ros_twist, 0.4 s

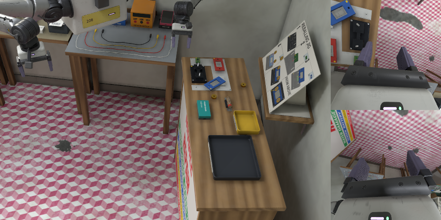R 416 -445 299, 4 2 -100, -24 -97 -3, 94. L 423 253 161, 45 -34 -83, -54 -84 5, 62. Base. Camera 1622 -723 1262, -56 43 -71, 56 83 5

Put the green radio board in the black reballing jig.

right_twist: {linear: {x: 0.000, y: 0.000, z: 0.000}, angular: {x: 0.00, y: 0.00, z: 0.00}}
right_gripper: {position: 0.094}
left_twist: {linear: {x: -0.023, y: 0.204, z: -0.094}, angular: {x: -0.20, y: -0.44, z: -0.10}}
left_gripper: {position: 0.062}
cmd_vel: {linear: {x: 0.000, y: 0.000}, angular: {z: 0.000}}
